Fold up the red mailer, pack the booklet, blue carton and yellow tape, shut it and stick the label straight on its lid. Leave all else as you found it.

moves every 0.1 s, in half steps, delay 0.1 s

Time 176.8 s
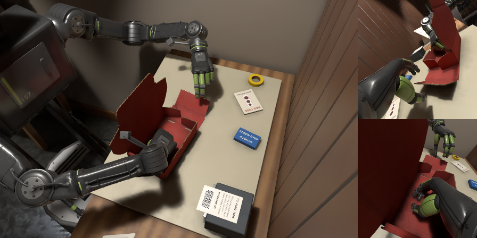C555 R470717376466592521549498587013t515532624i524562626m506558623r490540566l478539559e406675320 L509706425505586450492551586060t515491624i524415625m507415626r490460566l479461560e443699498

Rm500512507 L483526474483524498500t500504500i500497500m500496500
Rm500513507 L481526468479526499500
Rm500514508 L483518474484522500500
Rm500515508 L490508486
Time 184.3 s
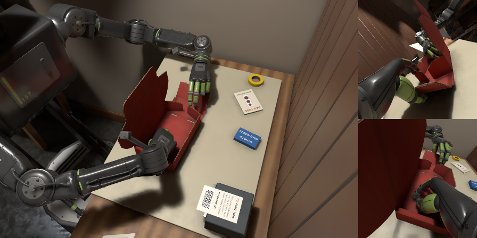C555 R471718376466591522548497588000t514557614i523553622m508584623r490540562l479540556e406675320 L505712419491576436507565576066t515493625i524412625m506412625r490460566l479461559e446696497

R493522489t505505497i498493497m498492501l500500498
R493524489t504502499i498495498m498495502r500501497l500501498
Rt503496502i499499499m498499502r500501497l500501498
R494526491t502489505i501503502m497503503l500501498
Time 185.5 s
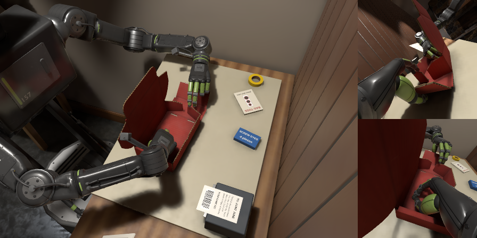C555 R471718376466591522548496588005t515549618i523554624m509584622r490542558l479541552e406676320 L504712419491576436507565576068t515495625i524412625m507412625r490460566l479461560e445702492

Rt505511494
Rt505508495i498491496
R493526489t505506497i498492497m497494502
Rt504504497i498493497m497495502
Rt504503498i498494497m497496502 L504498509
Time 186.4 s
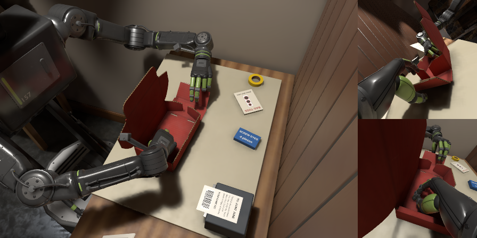C555 R471718376467592523548496587000t513554616i523553623m510584622r490544555l478542550e406676320 L506711425492576436507565576057t515490625i524418626m507418626r490460566l479461560e445700493

Rt501482506r500499501l500499501 L503472518516492500500t500497500i500504500m500504500
Rt502500500i499497500m497503504r500498504l501498503 L498464507522492498500t500490500i500512500m500512500
Rt504518490i498488495m497497503l501498504 L496464499522496498500t500490500
Rt505526485i497484493m497492503r500500502l501500502 L497470490520502499500t500489500i500513500m500513500
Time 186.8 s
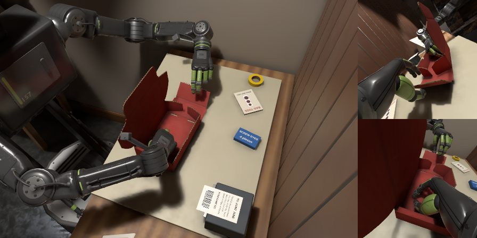C555 R471718376466592522548496588010t515545620i524556625m510584622r490542557l478541551e406676320 L507706430495584446504554584037t515480625i524429626m507429626r490460566l479461560e446695499

Rt505521488i497487493m497491502r500501499l500501500 L499476482518510497500t500493500i500506500m500506500
R494526493t505514493i497489495l500501499 L502478475517516495500t500495500i500504500m500504500
Rt504507496i497492496 L501478473517518495500t500498499
Rt504506497m497493502l500500499 L499478473518518497500t500494498i499504499m500503499l500500499
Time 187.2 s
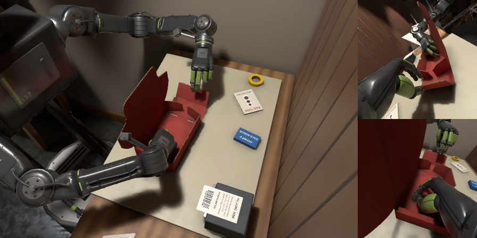C555 R471718376467592523548496587000t514560613i523551622m510583622r490543557l478542552e406676320 L507702427494590457511544589020t515473625i524438626m507437626r490460566l479461560e452689499

Rt504504498i498494497m497495502 L499480473518518497500t500497500i500502500m500502500l501500500
Rt505503499m497496502r500500499 L499490471516518498500t500501500i500505500m500505500
Rt505501499i500495498m497497502 L496504468514516496500i500504500m500505500
Rt504495503i500499500m497501503r499501498l500501498 L496520470512514497500t500502500i500506500m500506500
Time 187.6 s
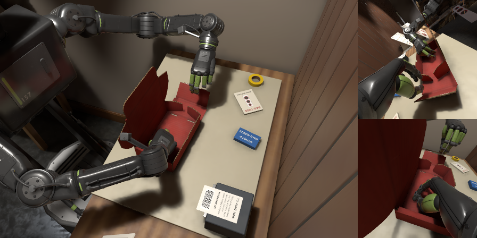C555 R471718376467592523548496587000t513559614i522551622m510583622r490543556l478542551e406676320 L507698422491595470524532592014t515469624i524441626m507440626r490460566l479461560e460685492

Rt503488505i501504502m497505503r499501498 L495530472510512497500i500505500m500505500
Rt502481507i502507503m497509503r500501498l500501498 L494538479506510498500i500505500m500505500
Rt501479507i502508503m496510503r500501500l501500500 L496542485504508499500t500493499i499503499m500503499
Rt501483506r500499503l501499503 L498540492t502479494i498509496m499508495r500500498l500500498
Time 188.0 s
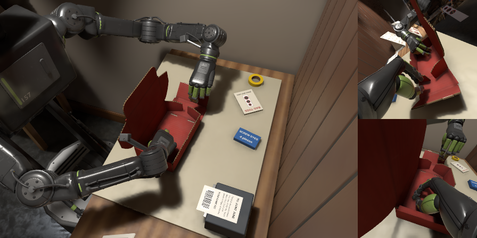C555 R471718376467592523548496587006t513549618i524556624m510584622r490544554l477543549e406676320 L505706416490597478534524591008t515471624i524448626m507448625r490460566l479461560e463686486

Rt502503499i499496499m496503504r500498504l501498504 L497534495501504498500t500494500i500501500m500501500r500500501l499500500
Rt504519491i498487495m497497504 L494522487t499499501r500500501
Rt505526485i497483492m496492502r500500501l501500501 L495508472t499501502l500500501
Rt504521488i497487493r500501499l500500499 L488500472t500497501
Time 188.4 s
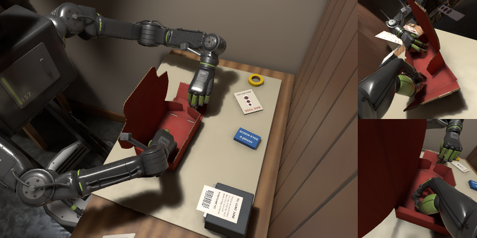C555 R471718376467592522548496588003t515551617i524554624m510584622r490542558l478541553e406676320 L505712414490597479536523590000t515463624i523450625m506450625r490460566l478461559e462689484

Rt504513492i496490494r500501498l500501499 L475498478t500496500
Rt504505498i498495497 L468496482t500495500
Rt504504498i499495498m497494502l500500499 L470496479t502484494i498508497m499507496r500500498l500500499
Rt505503499i499496499m497495503 L477498475t504470485i496515493m498514492r500500497l500500497
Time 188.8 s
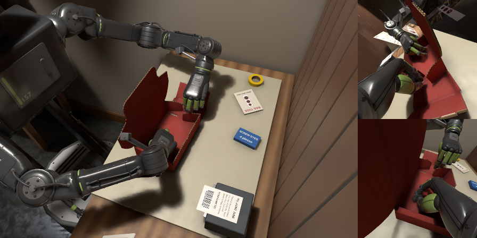C555 R471718376467592523548496588000t513560613i522549620m509582622r490543556l478542552e406676320 L500712410491597479536523590000t515459625i524449626m507449625r490460566l479461560e461690484

R493526489t504502499m497496503 L480500472t504470483i496516492m498515491l501500497
Rt504497501i499498499m497499503r500501498l500501499 L488498470t503479490i497511495m499510494r500500497l501499497
Rt503491504i501502501m497503503l500501498 L494498469t501489495i499507497m499505497r500500497l501499497
Rt502484507i502506503m497507504r500501498 L500498467t500497498i501503499m499500500r500500497
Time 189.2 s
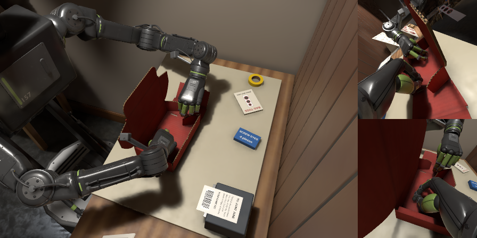C555 R471718376467592523548496587000t513558614i522550621m509583622r490543555l478542550e406676320 L496712404490597479536523590000t516456623i523450625m507452624r490460562l479460556e461692482

Rt501478508i502510504m497511503r499501498l500501499 L504498470t500501499i501500500m498499501r500500497l500500498
Ri502510504r500500501l501500501 L507498473m499499501r500500497l500500498
Rt502492503i500502501m497506504r500498504l501498504 L510498475r499499499l500499499
Rt503510496i499492497m497501504 L512498476r499498500
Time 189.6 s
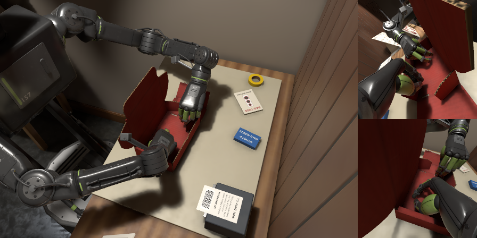C555 R471718376466591523548496588011t513545620i524559625m510583621r490544554l477543549e406676320 L497712398490597479536523590000t516458623i524449625m506451625r491460559l479460553e463692477

Rt504523488i497484493m497494503 L511498480i500501500l500500501
Rt505524486i497485492m496491502r500501500l501500500 L509498487t500498500r500500501
Rt504518490i497488494r500501499l501501499 Lr500500501l500501501
Rt505509495i497492496r500501498 L494500508i499502499
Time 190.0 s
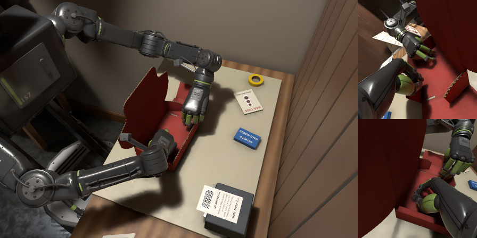C555 R471718376467591523548496588000t514560613i523550621m510583622r490543558l478541552e406676320 L500712394490597479536523590000t516459623i525449626m505451625r490459560l478460554e465692473

Rt504505497m496493502l500501499 L481500524m500500499
Rt504504498i498495498m497494502 L479498539m500501499
Rt504502499i499496498m497496503 L486498547
Rt504501500m497497503 L498500546
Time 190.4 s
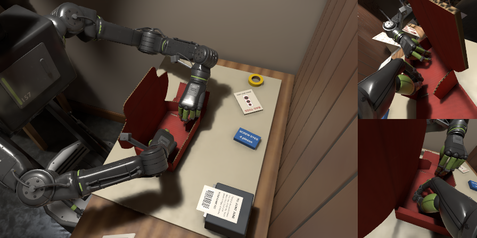C555 R471718376467591523548495588000t513560613i522550621m510583622r490543556l478542551e406676320 L497712399491597479536523590000t515458623i524450625m505450624r490459560l478460554e462693478

Rt504494503i500500501m497501503r499501498l500501498 L511502541l501500501
Rt502487505i501504502m497505503 L524500535t500497500i499502499m501501500
Rt502480507i502508503m497509503r500501498 L530500527
Rt501479507i502509503m497510503r500500499 L522498521504502507500
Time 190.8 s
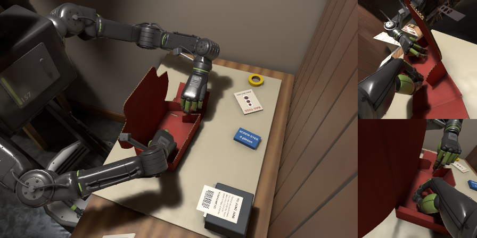C555 R471718376467592523548496587000t513554615i522551622m510585622r489544555l478543549e406676320 L500712409490597479536523590000t515458624i524450625m506450625r490459560l479460555e461691484

Rr500499502l501499502 L502498516508506516500
Rt502503499i499496499m496504504r500498504l501498504 L489498511511506524500
Rt504519491i498487495m496497504 L482498511511506526500
Rt505526485i497483492m496492502r500500501l500500501 L482498511511506526500
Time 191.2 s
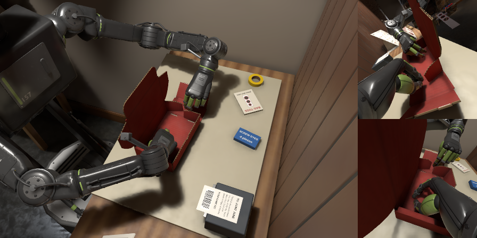C555 R471718376466591522548496588009t514546619i523556624m510584621r490542557l478541552e406676320 L500712413477596485536523590000t516458624i524449625m507450625r490459560l479460555e463689481

Rt505521488r500501499 L484498510512508528500
Rt505513493i497490495r500501498l500501499 L480500511513510532500e516486481
Rt504505498i497495498m496493502l500500499 L476502511513508532500t500497498e515484488
Rt504504498m496495503 L478500504511506524500e511486493
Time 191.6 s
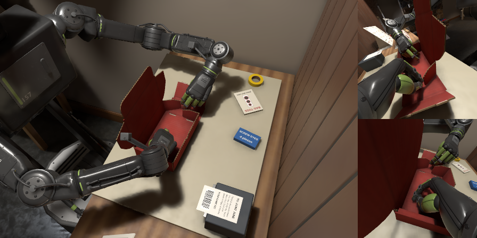C555 R471718376466591523548496588000t515561613i523549621m510581621r490543557l478542552e406676320 L496712417457590495537523590000t514460624i523453624m506451625r490459560l479460555e466687477

Rt504502499i498496498m497499503 L481500491e506492498
Rt504499501i500497499m498504505 L489500480t500497499i501499501e504492499
Rt504494504i500499500m498507505r500501498l500501499 L490500472i501497502e506496492
Rt503488505i501504502m498511505l500501498 L487502468t501496499e503502489
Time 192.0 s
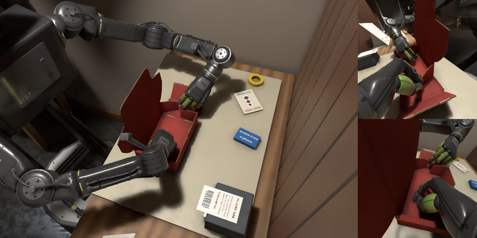C555 R471718376466591522548496588000t513559614i522550622m509577621r490543556l478542551e406676320 L494712415450586498536523590000t514461624i522455623m506451625r490459560l479460555e468684476

Rt502481507i502508503m497515505r500501498 L483502467e501506489
Rt501478508i502510504m497517505 L479502468i502494501
Rt501482506r500499502l501499502 L480500470500500500500
Rt501497501i500501501m497512505r500498504l501498504 L481500474
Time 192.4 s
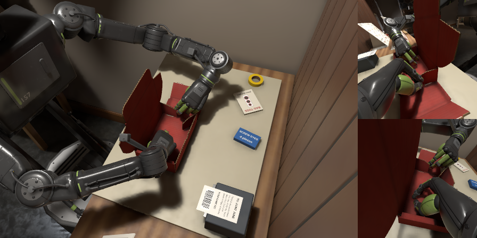C555 R470718375467592522548496587010t514544620i524557625m509580621r490544554l477543549e406676320 L491712409449586499537523590000t514460624i523451625m507451625r490459560l479460555e469685474

Rt502512495i499492497m497505504r500498504 L478500479i501498500
R496526499t504526487i497485493m497498503 L475500484
R496524499t504527485i497485492m497495502r500501499l501501499 L472500489
Rt504520489 L471498493
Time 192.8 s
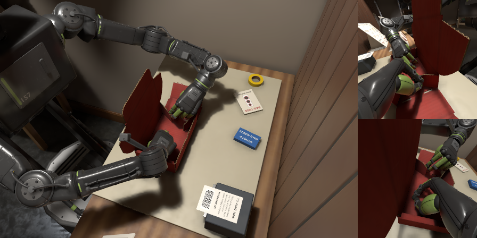C555 R470718375467592522548496587000t515552616i523554623m509579621r490542558l478541553e406676320 L485712405449586499537523590000t514461624i523453625m507451625r490459560l479460555e467687474

Rt505513494i497489495r500501498l500501498 L472498495
Rt504505498i498493497m498500504 L479498497
Rt504502499i498495498m498502504 L489498499
R494524491t504500500i499496498m498504504
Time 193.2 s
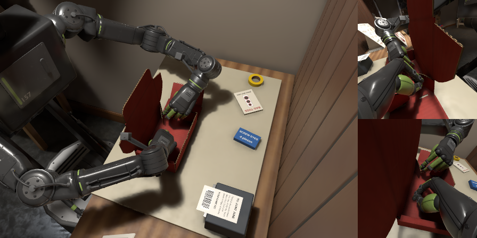C555 R471718376466592522548496588000t514560614i522551622m509577621r490543556l478542551e406676320 L481712404449586499537523590000t514461624i523453625m507451625r490459560l479460555e466688477

Rt503495503i499499500m498507504r499501498l500501499
Rt502488505i501503502m498511504l500501498
Rt502481507i502507503m498515504r500501498
Rt501479507i502508503m498516504l501500500
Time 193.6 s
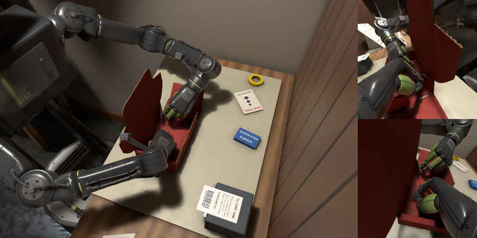C555 R470718375467592522548496587000t513554616i523552623m509579621r490544555l478543550e406676320 L480712404449586499537523590000t514461624i523453625m507451625r490459560l479460555e466688477

Rr500499502l501499502
Rt501499500i499500500m497511504r500498504l501498504
Rt502514495i498491497m497504504r500498504 L502498501
Rt504527487i497484493m497496503
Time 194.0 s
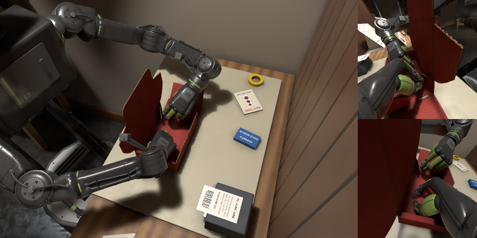C555 R470718375466592522548497587014t515541620i523558625m509581621r490542557l478541552e406676320 L480712404449586499537523590000t514461624i523453625m507451625r490459560l479460555e466688477

Rt505527486i497485493m497495503r500501499l500500499
Rt504519489l500501498
Rt505512493i498489494r500501498
Rt505506497i499491496m498501504
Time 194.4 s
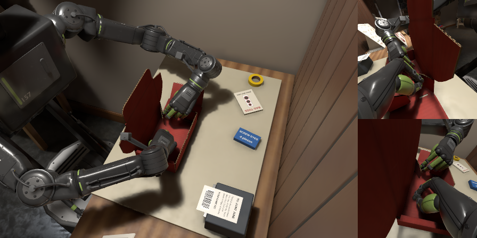C555 R471718376467592522548496588000t513557614i522553623m509576621r490543557l478541552e406676320 L481711405449586499537523590000t514461624i523453625m507451625r490459560l479460555e466688477

Rt505503499i499493497m498504504 L499494498
Rt504500501i499496499m498505504 L504472499
Rt503493504i499500500m498509504r499501498l500501498 L511452501t500497499
Rt502486505i501504501m498513504 L519450508498498494500t500502499i502492501m500496500r500501502l500500501
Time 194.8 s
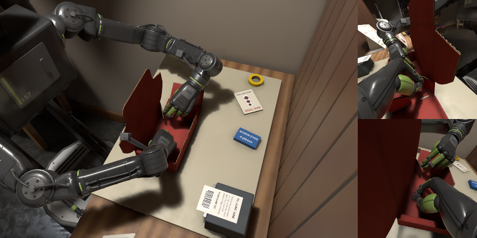C555 R471718376467592522548496587000t513556616i523552623m509578621r490543556l478542551e406676320 L482708405449586499537523590000t514461624i523453625m507451625r490459560l479460555e466687477

Rt502480507i502508503m497516505r500501498 L527456516496496491500t500510500i502485502m501488501r500502503l500501502
Rm497515504r500500501l501499501 L533464524494496485500t500514500i501481501m500485500r500501505l500501504
Rr500499503l501499503 L537470531493496481500t500506501i500490500m500493501
Rt501507497i499494498m497507504r500498504l501498504 L538476533493494481500t500512500i499485499m499487500r500500502
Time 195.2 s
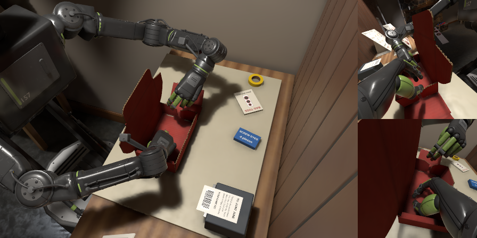C555 R470718375467592522548496587014t515541621i524560626m509581621r490544555l478542550e406676320 L488699408457590494536523590018t514471624i525438626m507438625r490460565l479461558e468683478

Rt503521491i497486494m497500503 L535480532492490484500t500520500i499478499m500478500r500500501
Rt505529484i496483491m497495502r500499500l501500500 L528486528488484487500
Rt504523487i497487493r500501498l500501499 L521494523487482489500t501512500i500489500
Rt504517490i498487494m497497503l500501498 L510498514t501503500
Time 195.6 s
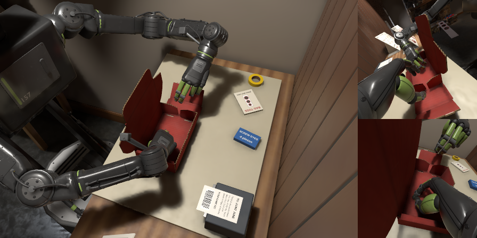C555 R470718376467592522548496587000t515552617i523555623m509578621r490542559l479540553e406676320 L495696414467593486532525591054t514487624i524418625m507419626r490460566l479461559e467680485

Rt505513493i498487495m498500504
Rt505507496i498490496m498501504
R494526491t504502499i498495498m498503504r500500499
R494526491t504499500i499496498m498505504
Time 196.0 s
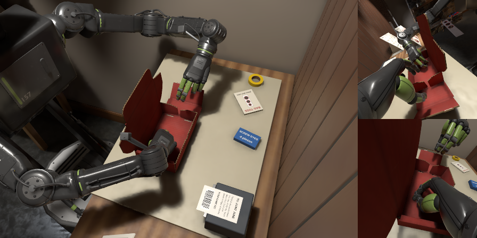C555 R471718376467592522548496588000t513559614i522551622m508577621r490543557l478541551e406676320 L497696416471594481529528592060t515491624i524416626m507416625r490460566l479461559e465680488

Rt504493504i501500500m498509505r500501498l500501498
Rt503486506i501504502m498513505r500501498 L499500498
Rt502479508i502509504m498516505r500501498 L499500496
Rr500500501l500500501
